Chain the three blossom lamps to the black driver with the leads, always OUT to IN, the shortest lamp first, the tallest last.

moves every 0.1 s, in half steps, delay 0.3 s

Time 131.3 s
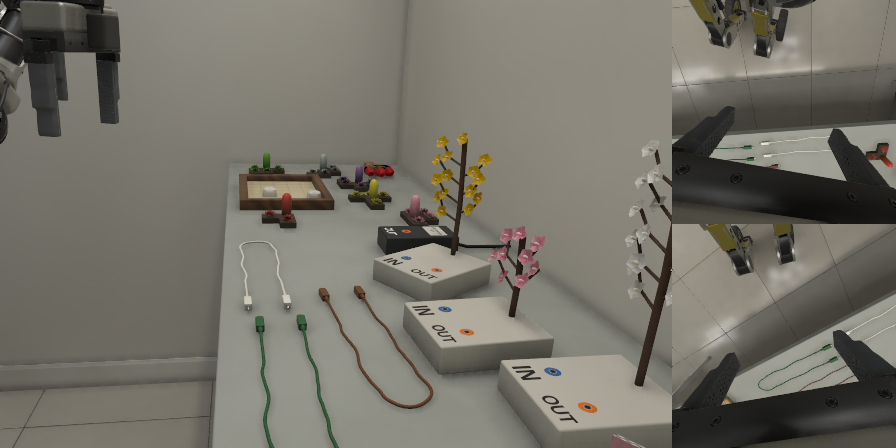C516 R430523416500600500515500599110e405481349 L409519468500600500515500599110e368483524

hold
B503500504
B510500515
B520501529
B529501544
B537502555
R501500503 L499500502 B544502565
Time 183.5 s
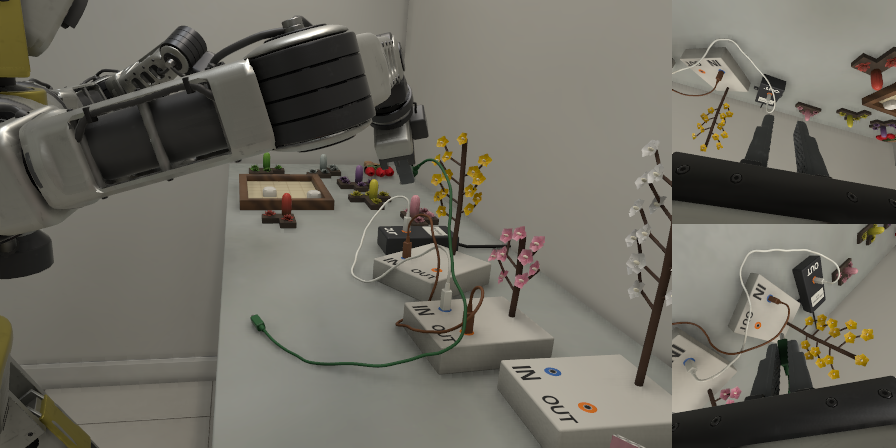C516 R532543465532576557494442581011e496505364 L475540516567571523468500595025e388527549

R537520520466468455500
R530532517467470458500
R524550514469472463500
R514582507480482477500
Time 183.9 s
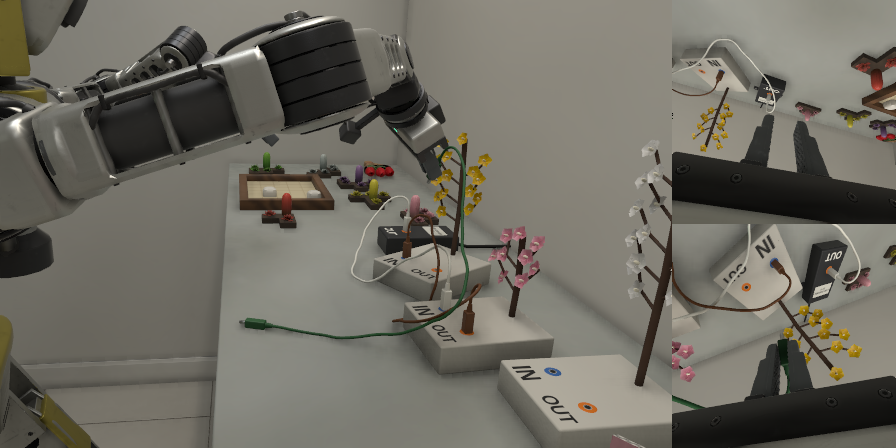C516 R542543472545574551457468584011e496504375 L475540516567571523468500595025e388527549

R505604503
R500594500
R498562499500500500500
R498530499
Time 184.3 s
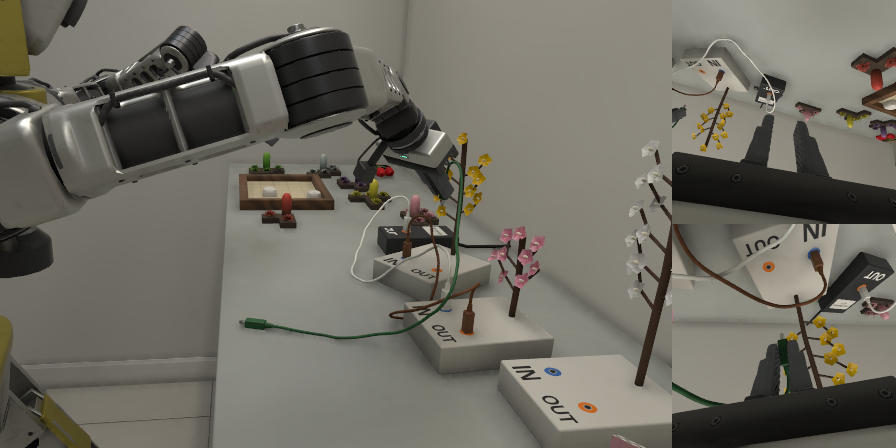C516 R547554475554571545437499577011e496507381 L475540516567571523468500595025e388527549

hold
hold
hold
R502524501
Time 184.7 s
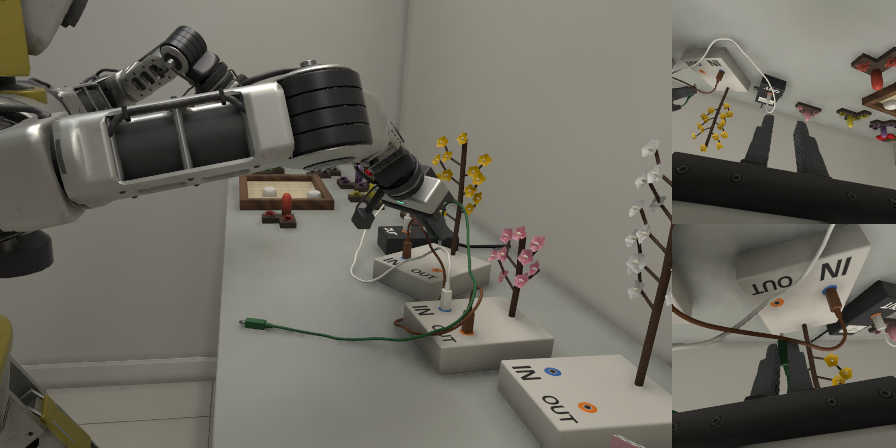C516 R547569475555571545436500577011e498514382 L475540516567571523468500595025e388527549

R501546503
R499548502
R499530502
R500516500
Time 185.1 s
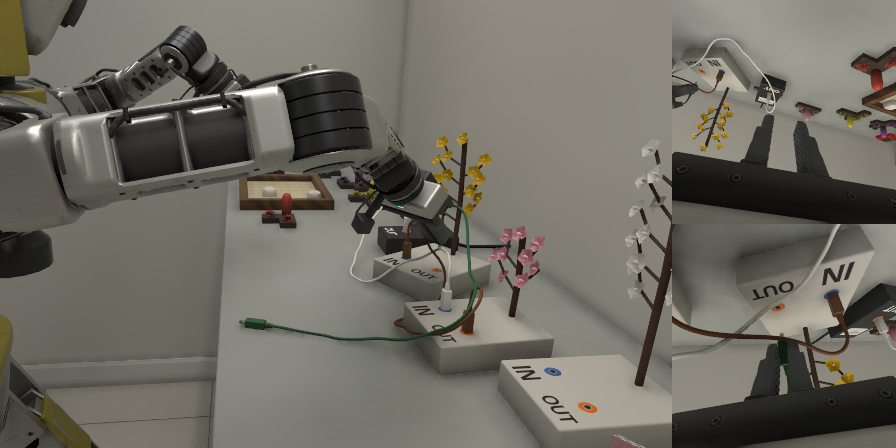C516 R548572475555571545437500577011e498514383 L475540516567571523468500595025e388527549

hold
hold
hold
R500504500
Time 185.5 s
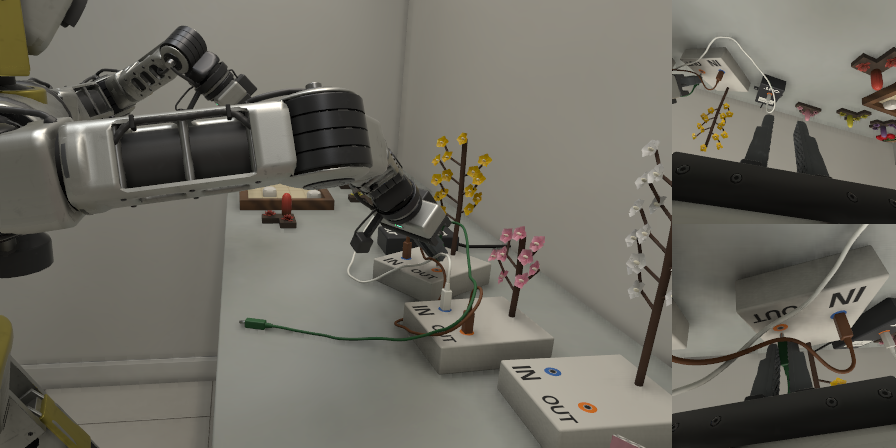C516 R548578475555571545437500577011e499518384 L475540516567571523468500595025e388527549

R500508500
R500514500
R500518500
R498526499499500502500
R496534498496500505500
R495544496494500508500
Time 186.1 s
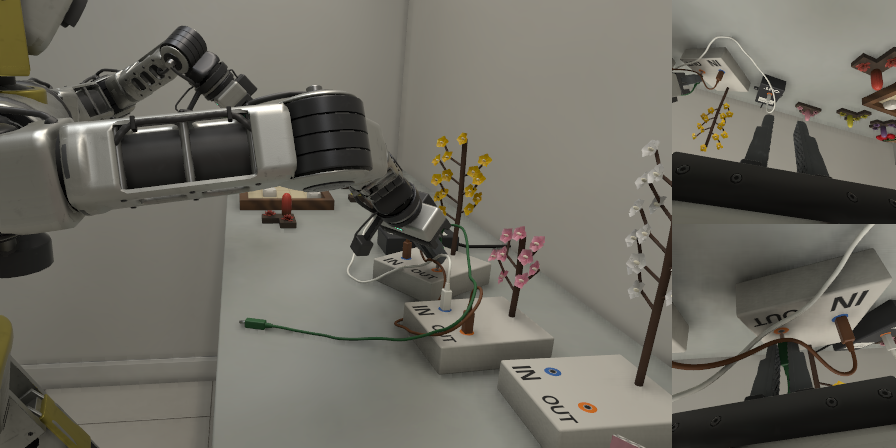C516 R548579475555571545437500577011e499519384 L475540516567571523468500595025e388527549

R494552495491500509500
R494546495
R494542495494500508500
R495528496495500506500
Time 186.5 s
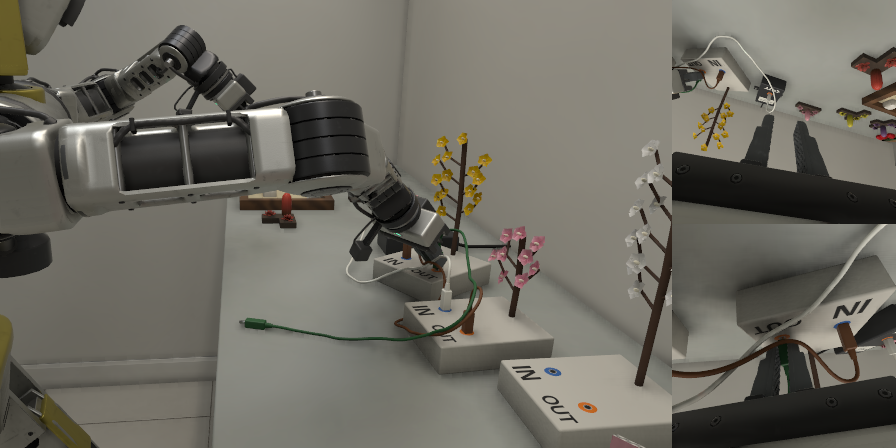C516 R547582475554571545437500577011e499521384 L474539516567570523468500595025e388527549

R498512499498500504500e499498502
R500504500499500502500e498492504
R502496501500500500500
hold
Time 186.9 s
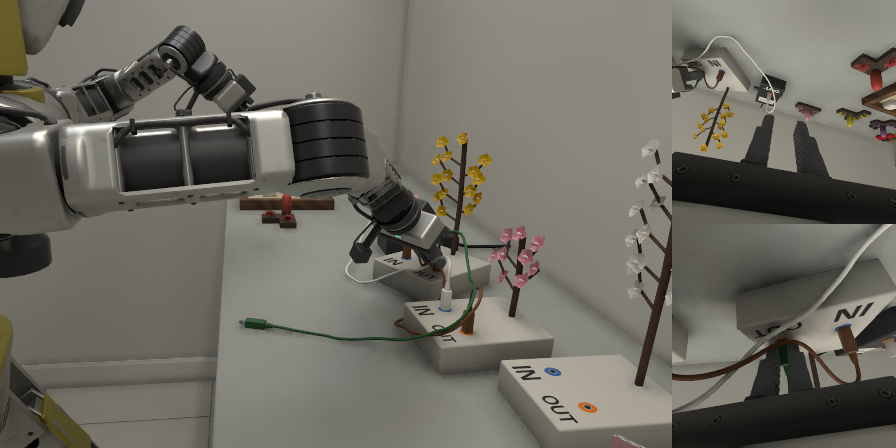C516 R547582475555571545437500577011e499521385 L474540516567570523468500595025e388527549

hold
hold
hold
R502500501501500498514
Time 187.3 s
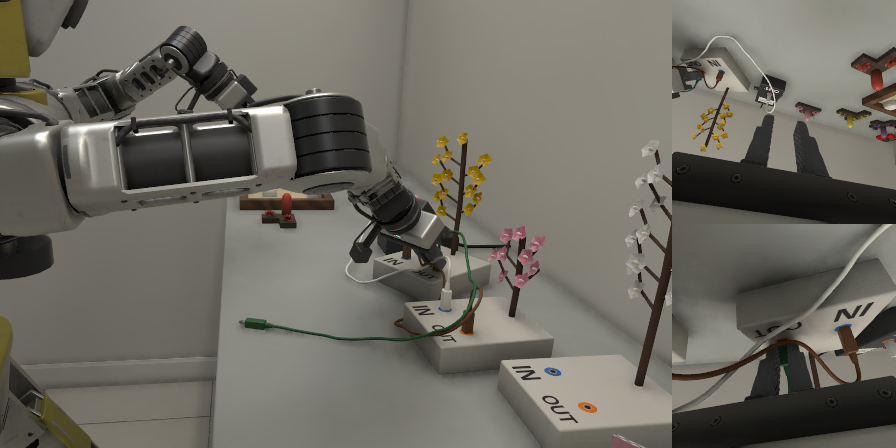C516 R547582475554571544437500577011e498520385 L475540516567571523468500595025e388527549

hold
hold
hold
R496500498
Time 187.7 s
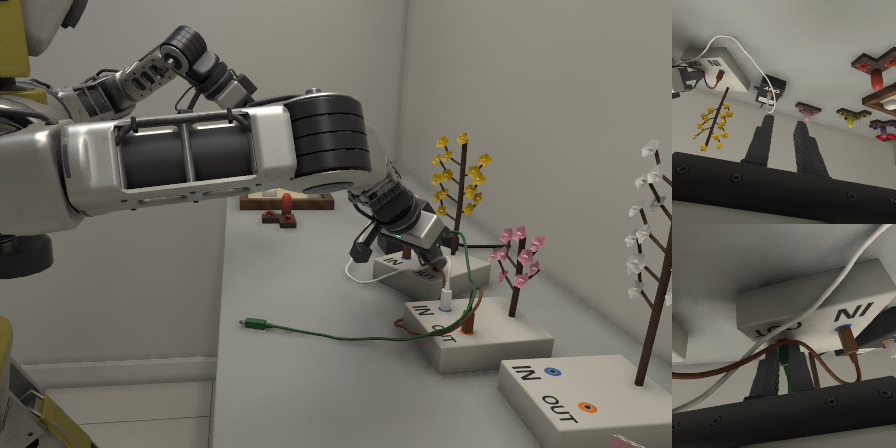C516 R548582475555571545437500577024e498520385 L475540516567571523468500595025e388527549

R486484489
R471462477499500502500
R457436466501500507500
R446420460503502517500
R441420461504506533500
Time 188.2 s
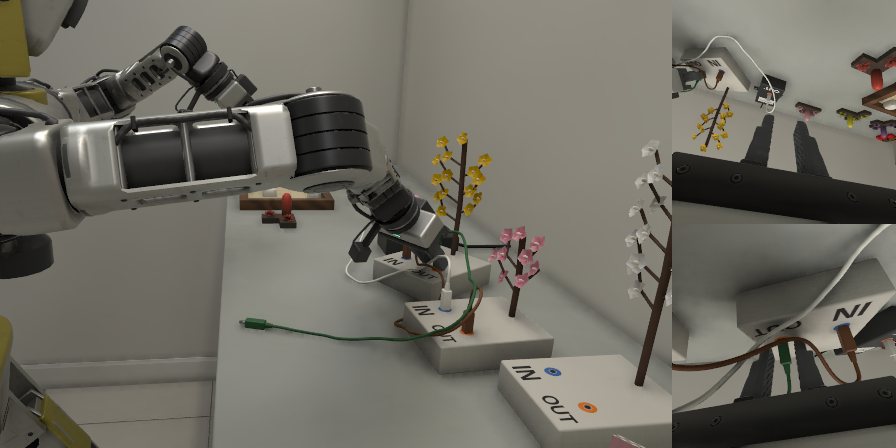C516 R546581474555571545437500577025e499519383 L475540516567571523468500595025e388527549

R438430463504510546500
R435442464504512555500
R432452462503514559500
R431464460498516559500
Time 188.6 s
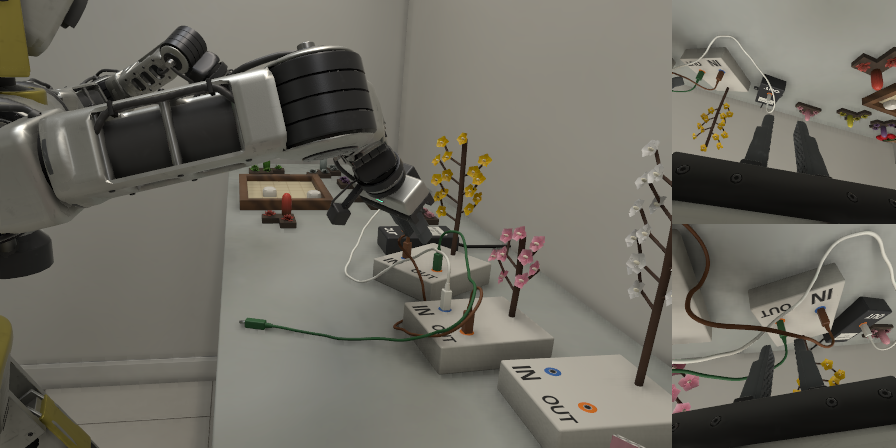C516 R536565466547576545439491579025e498509372 L475540516567571523468500595025e388527549

R430472462495516557500
R430484462492516558500
R428496461489518559500
R431508460487518560500e502510487
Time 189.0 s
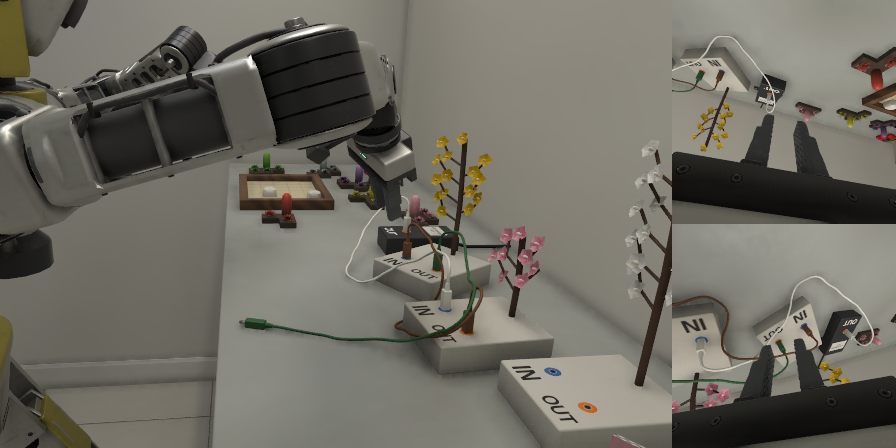C516 R522555458518589543456468584025e496506364 L475540516567571523468500595025e388527549

R432516462483518558500
R435528464479518557500
R437538465476516555500
R441546465473514551500
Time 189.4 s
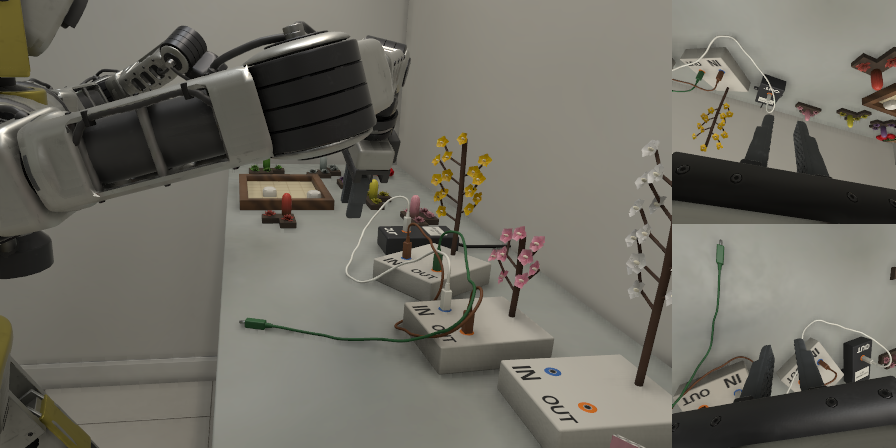C516 R507553450484592536482461591025e496507361 L475540516567571523468500595025e388527549

R445554467472514549500
R450564469470512548500
R456570472471510542500e508540515
R468564480481506526500e505530509
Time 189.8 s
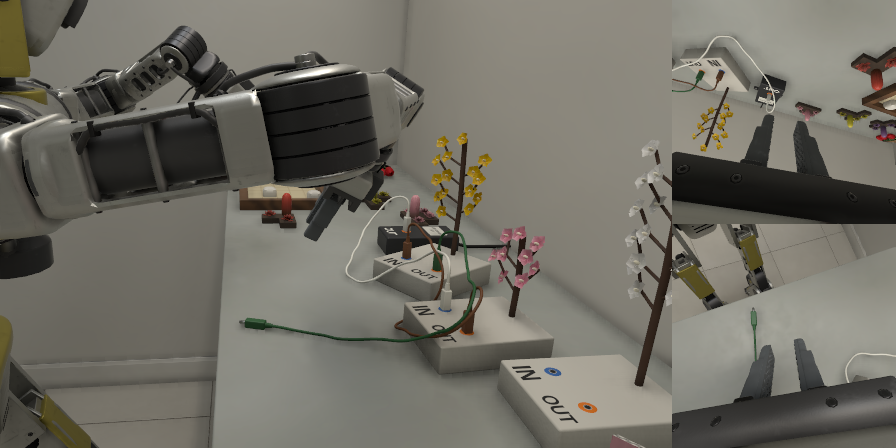C516 R494561442453585525507476597025e498513360 L475540516567571523468500595025e388527549

R479548488490502511500e502522501
R490526493e501514498
hold
hold
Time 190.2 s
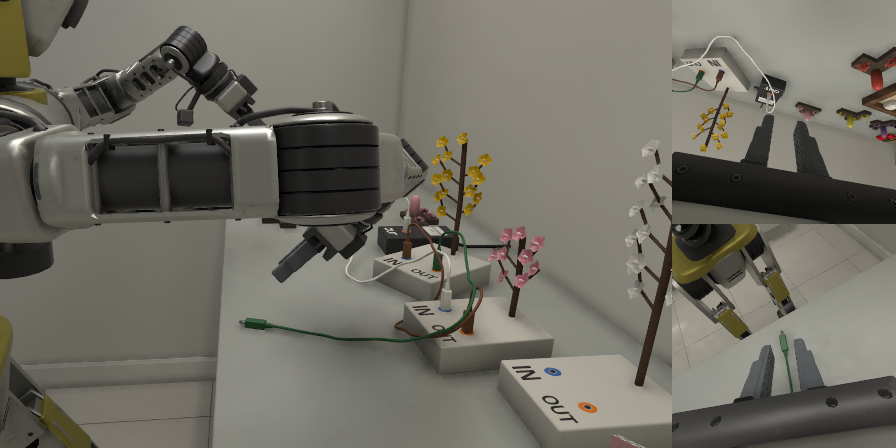C516 R484574437432571514518498598025e500522362 L475540516567571523468500595025e388527549

hold
R488508503
R475520506
R466540506
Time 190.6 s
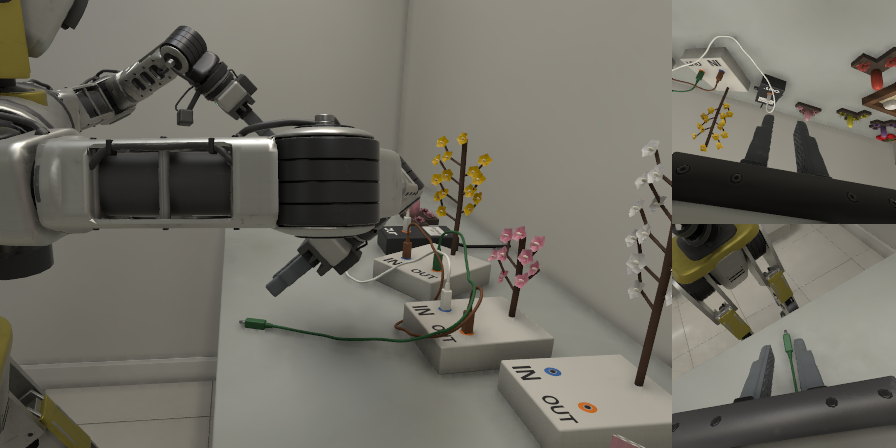C516 R483578436431571513518500598025e500523361 L475540516567571523468500595025e388527549

R468554507
R478558505
R489548504
R499532502
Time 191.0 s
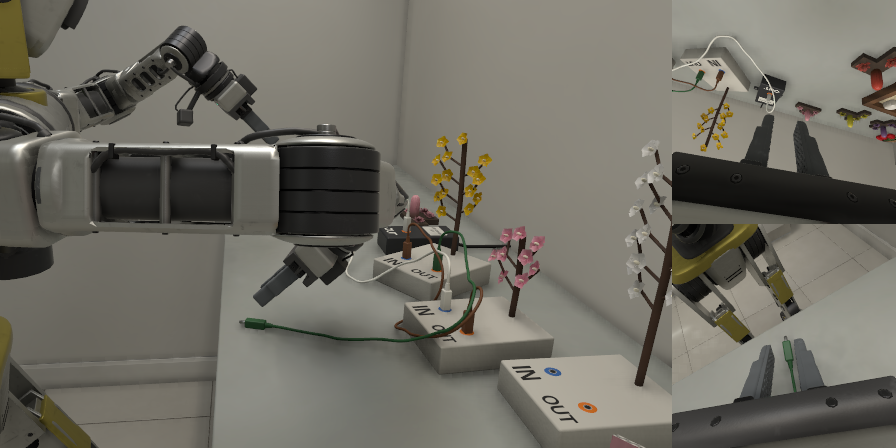C516 R478584437431571513518500598025e500525362 L475540516567571523468500595025e388527549

R502518501
R500508500
hold
R500502500500500500475
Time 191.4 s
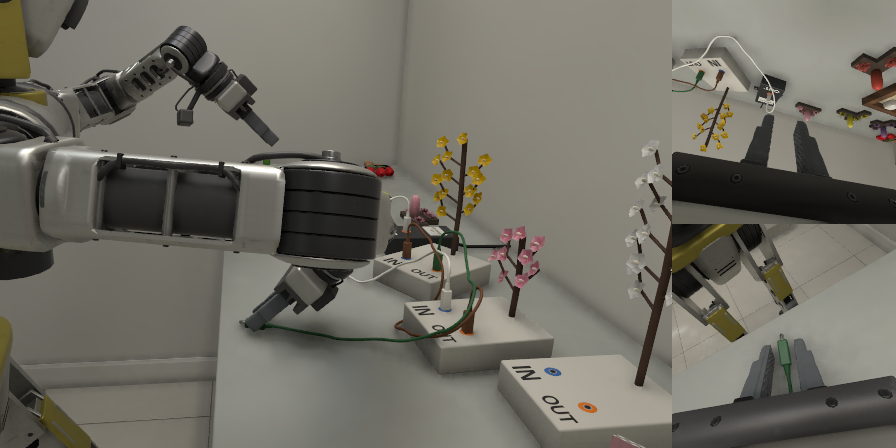C516 R476593437431571513518500598025e500531363 L475540516567571523468500595025e388527549

hold
hold
hold
hold
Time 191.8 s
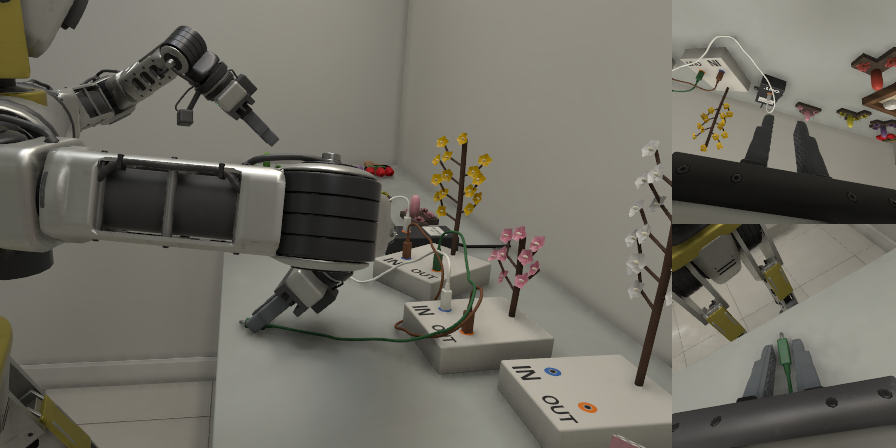C516 R476593437430571513518500598011e500531363 L475540516567571523468500595025e388527549

hold
R500478500
R504450500501500498500e499468493
R521420493505498489500e496450476
R540406482510498480500e491440463
R557408474512496470500e486438455
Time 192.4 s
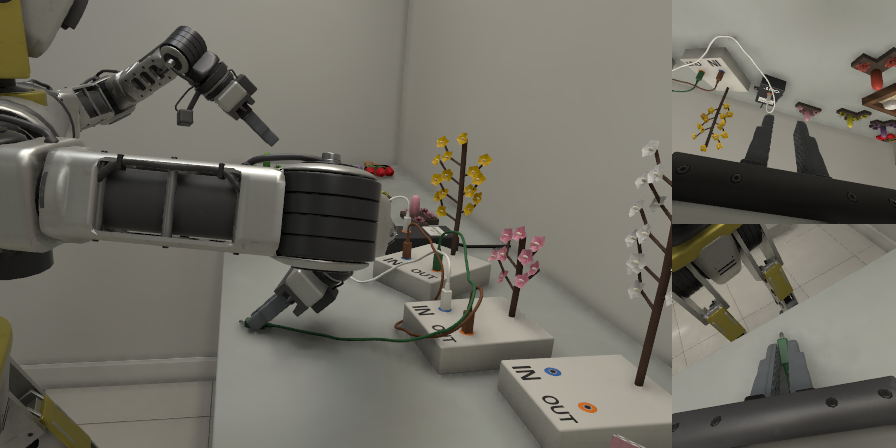C516 R476592437430571513518500598011e500531363 L475540516567571523468500595025e388527549

R569416471516494463500e481440456
R578424467516492459500e479450452
R584432463516492459500
R590438461513492460500
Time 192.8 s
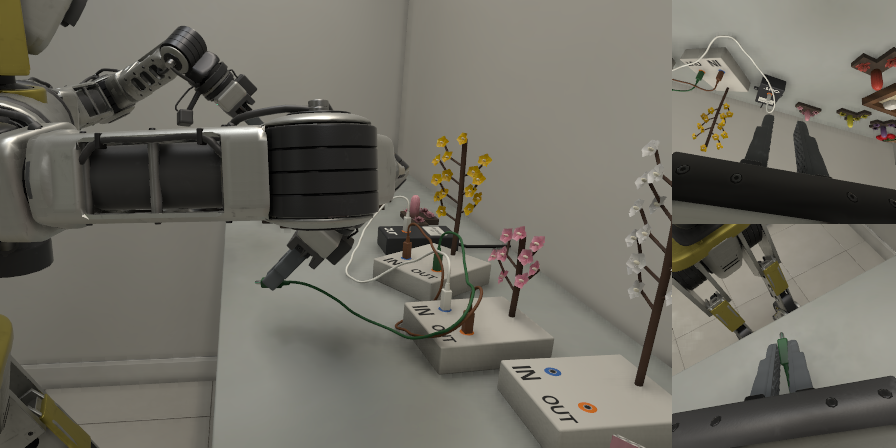C516 R484574434441579517516491598011e498519356 L475540516567571523468500595025e388527549

R593444458511492459500
R596450458509490458500
R600454455507490457500
R602460454506490456500e484486474
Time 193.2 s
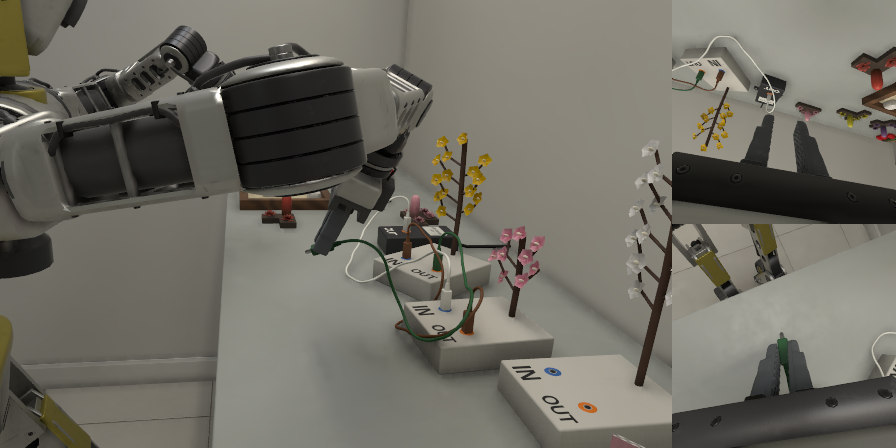C516 R501559426465591524506477597011e494510346 L475540516567571523468500595025e388527549

R605464453506490456500e484486477
R605472453504490455500
R605478453502492454500
R605484453501492452500
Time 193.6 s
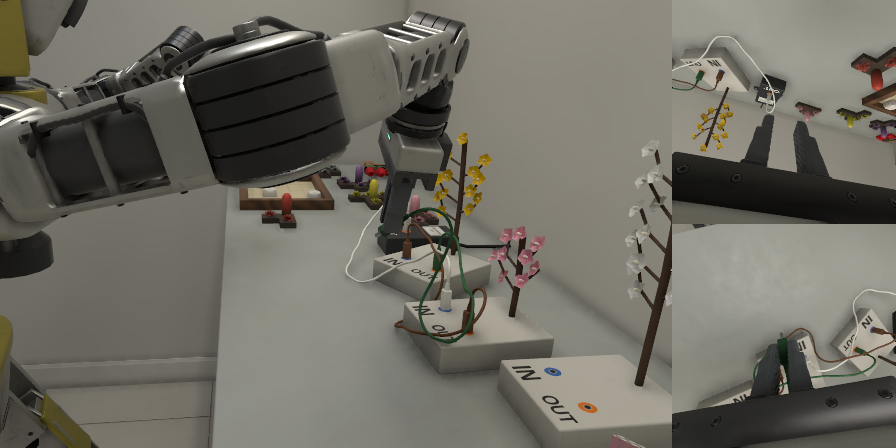C516 R522548417493596528490471595011e490507340 L475540516567571523468500595025e388527549

R602490454498490448500
R596502458496490445500
R587514462494490444500
R573534469493492446500
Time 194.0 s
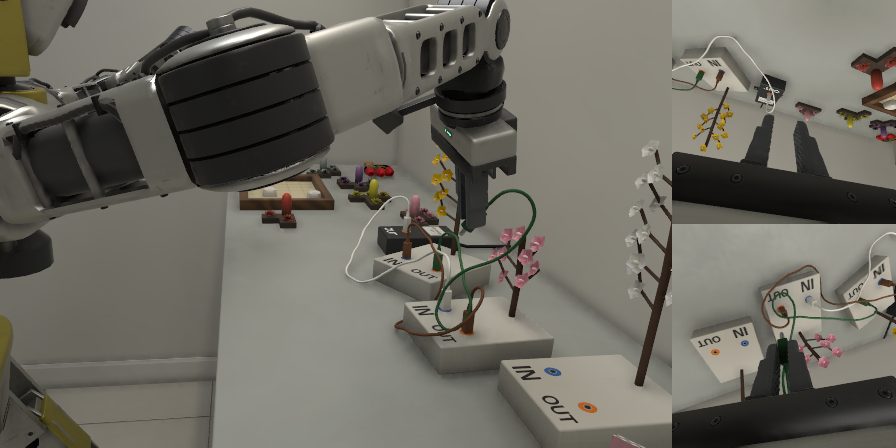C516 R545543407523592531474475593011e488508335 L475540516567571523468500595025e388527549

R556554476492494452500
R530586488494496471500
R508604497e500532491
R500592500e500520496
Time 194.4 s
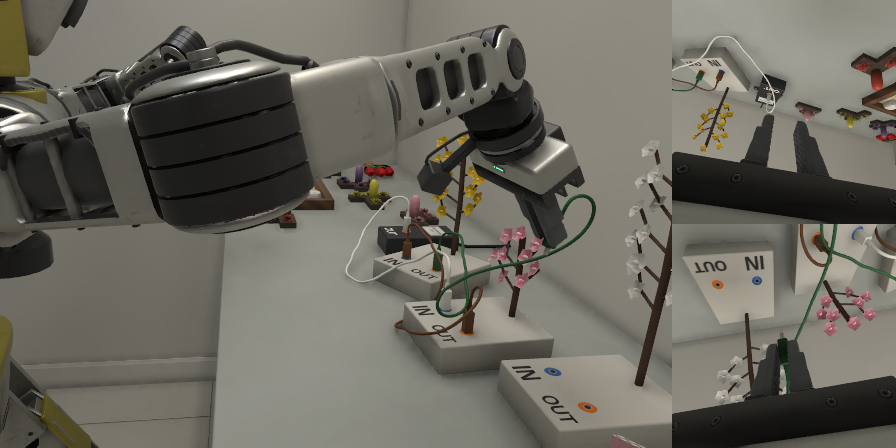C516 R564546398555578530461493592011e486513329 L475540516567571523468500595025e388527549

R497560501
R497530501
hold
R500502500
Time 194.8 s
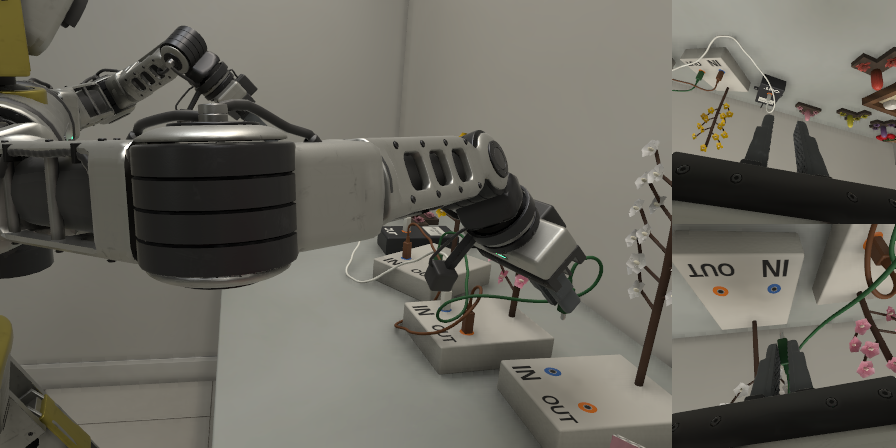C516 R568565397565571529459500591011e485519326 L475540516567571523468500595025e388527549

hold
R500504500
R500524500
R498546499
R499546497
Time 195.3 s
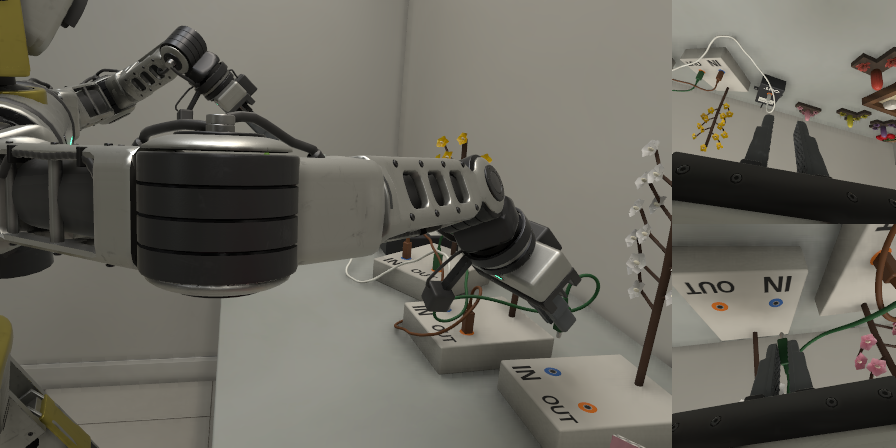C516 R567569397564571529459500591011e485520326 L475540516567571523468500595025e388527549

R499532497
R500514500
R500504500
R500500500
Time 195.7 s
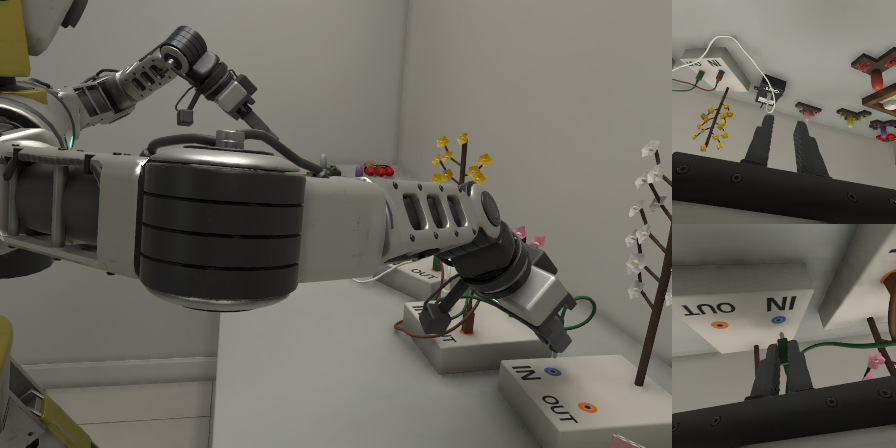C516 R567576397564571529459500591011e486523327 L475540516567571523468500595025e388527549

hold
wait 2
R500502500
R500506500
R500512500
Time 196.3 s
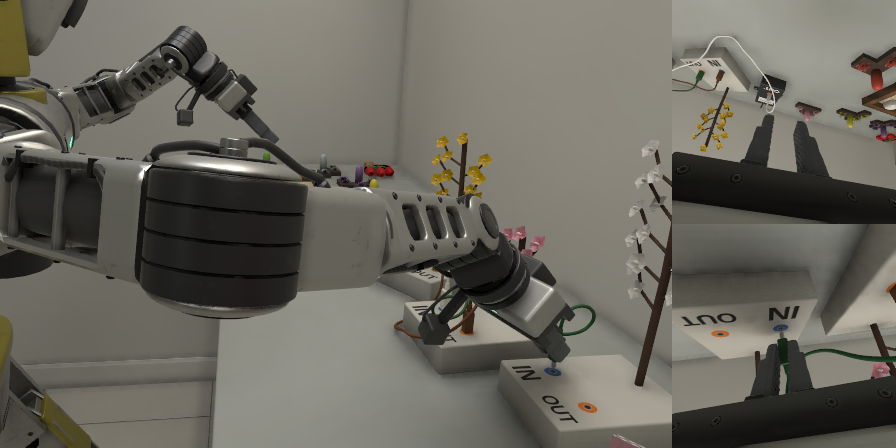C516 R567578396564571529459500591011e486524327 L475540516567571523468500595025e388527549

R500516500
R497524501499500502500
R496532500497500505500
R494540499497500510500
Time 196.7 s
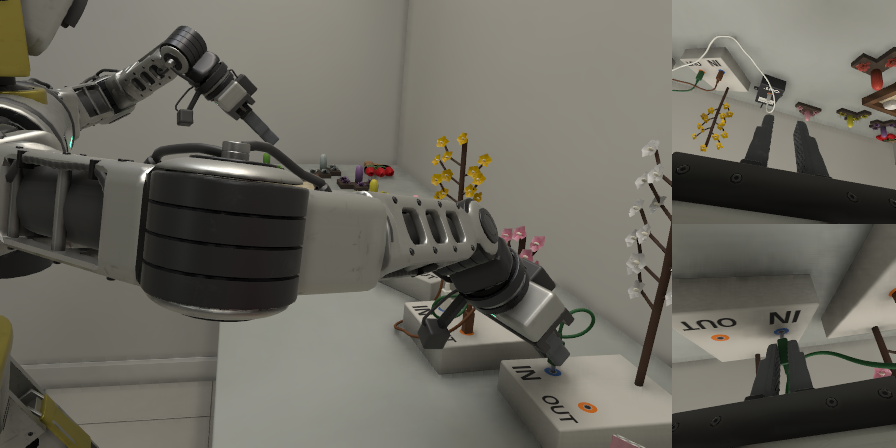C516 R567579396564571529459500591011e486524327 L475540516567571523468500595025e388527549

R492546498497500512500
R490546497
R492536498
R494524499497500507500
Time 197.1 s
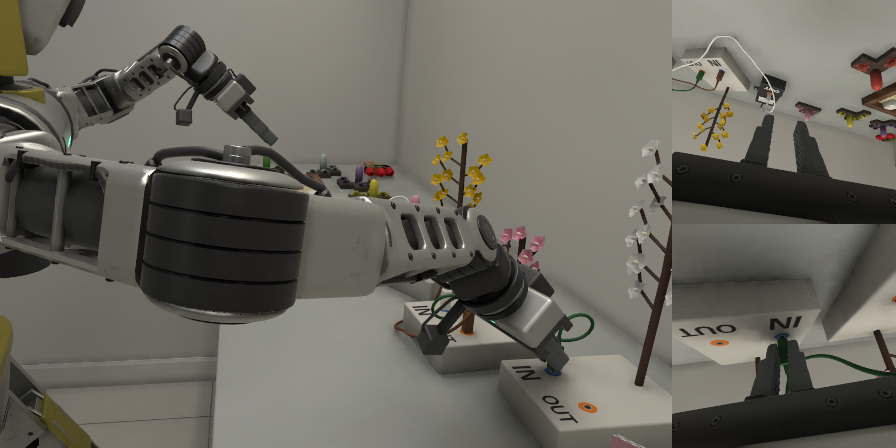C516 R567581396565571529459500591011e487525327 L474539516567570523468500595025e388527549

R496510498498500504500
R498502499499498502500
R500496500
R500494500500500500500
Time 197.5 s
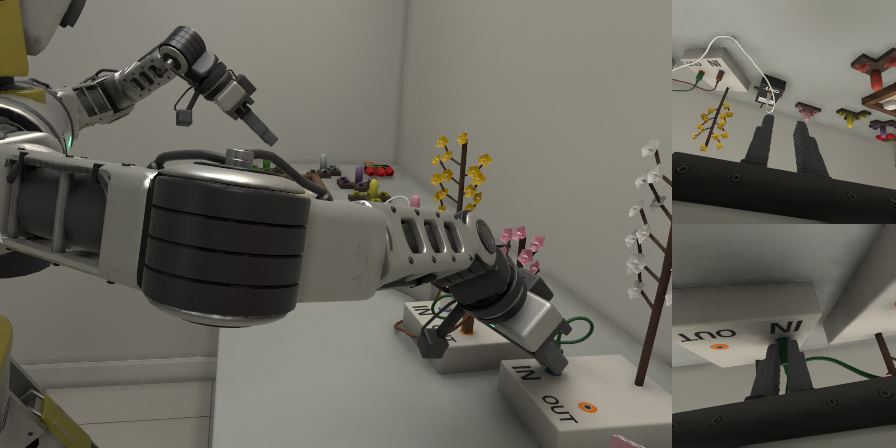C516 R567582397565571529459500591011e487525327 L474540516567571523468500595025e388527549

hold
hold
R500498500
R500500500501500498514
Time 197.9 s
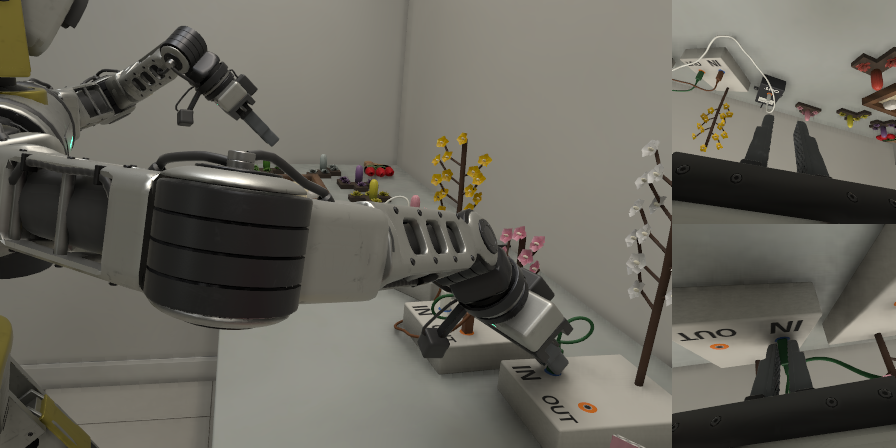C516 R567582397564571529459500591011e486525327 L475540516567571523468500595025e388527549

hold
hold
hold
R496500498
R484484492
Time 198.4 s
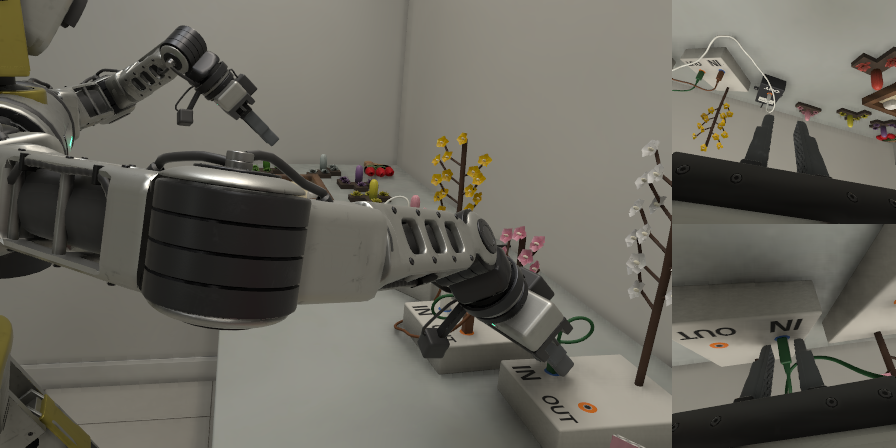C516 R567581397565570529459500591025e486525327 L475540516567571523468500595025e388527549

R469464485
R451438478
R440420473
R436408471
R436406471
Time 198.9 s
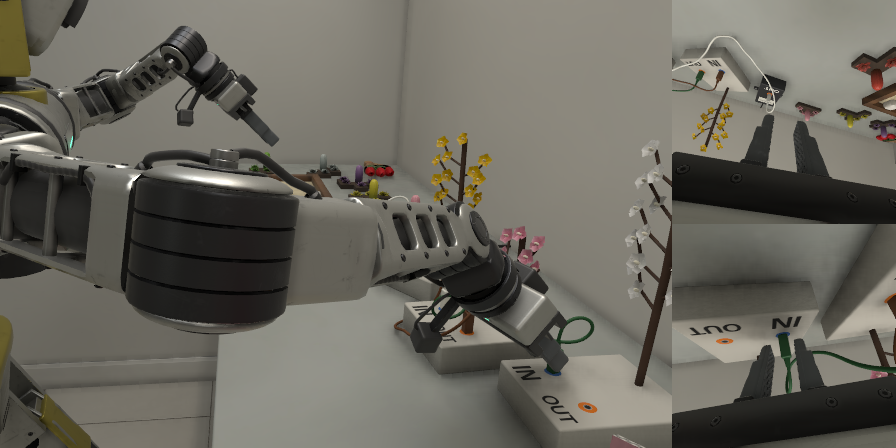C516 R564578395565570529459500591025e484525324 L475540516567571523468500595025e388527549

R436406471
R440410473
R452428479
R467452486
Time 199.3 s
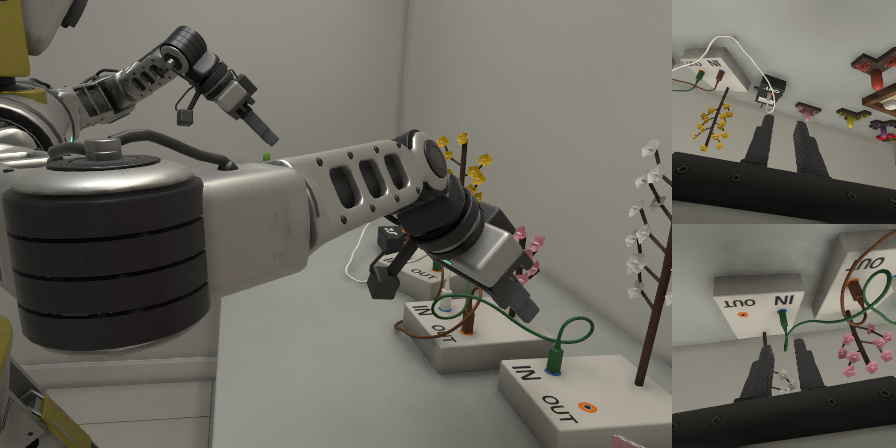C516 R551560389565570529459500591025e474522314 L475540516567571523468500595025e388527549

R484476492
hold
hold
hold
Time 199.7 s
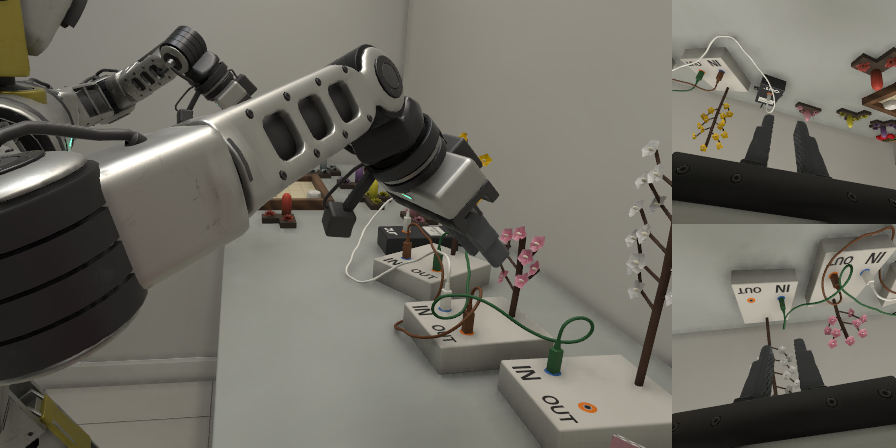C516 R540544384565570529459500591025e467522309 L475540516567571523468500595025e388527549

hold
hold
hold
hold
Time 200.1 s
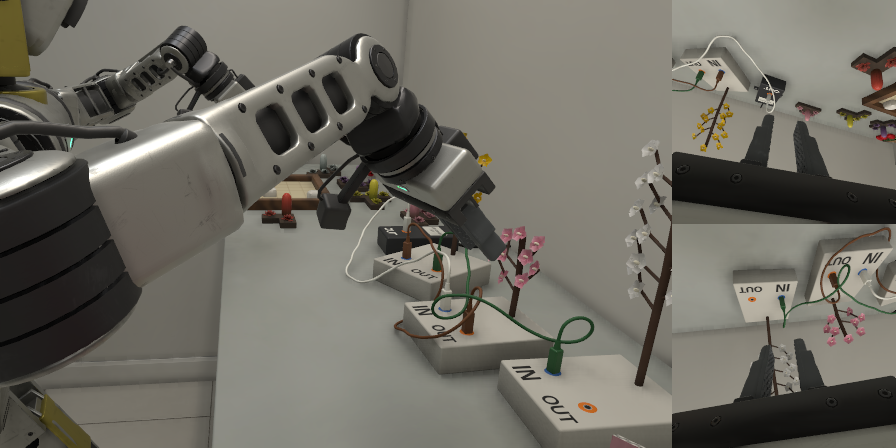C516 R540543384565570529459500591025e467522309 L475540516567571523468500595025e388527549

hold
hold
hold
hold
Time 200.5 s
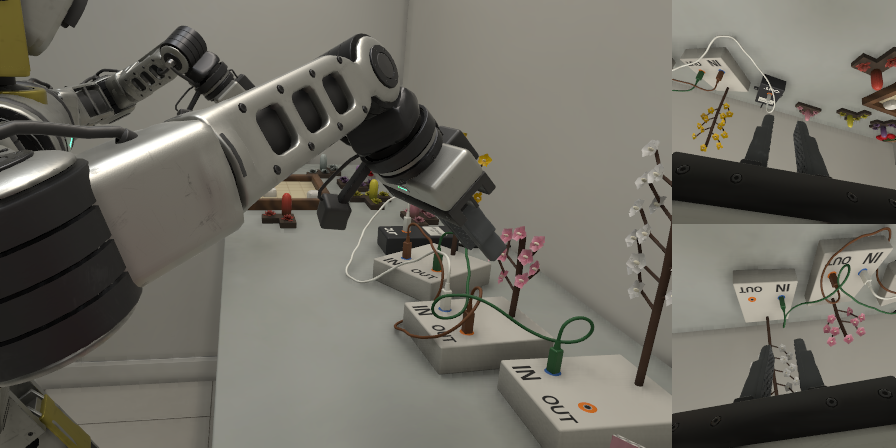C516 R540543384565570529459500591025e467522309 L475540516567571523468500595025e388527549

done
